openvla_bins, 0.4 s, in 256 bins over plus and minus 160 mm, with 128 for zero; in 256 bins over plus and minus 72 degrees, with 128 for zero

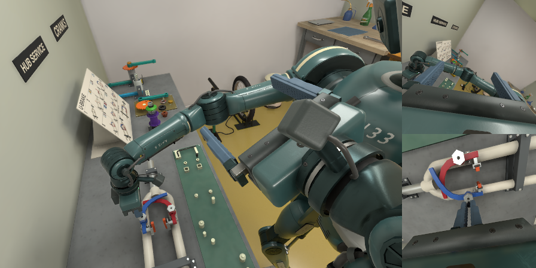R -187 229 641, 5 77 64, 31 59 -74, 8. L 59 -33 288, -43 -50 75, 80 -60 6, 110. Base. Camera 1518, -5 -77 -63

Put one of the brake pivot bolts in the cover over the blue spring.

130 132 133 128 128 128 1 128 128 128 128 128 128 255 128 128 128
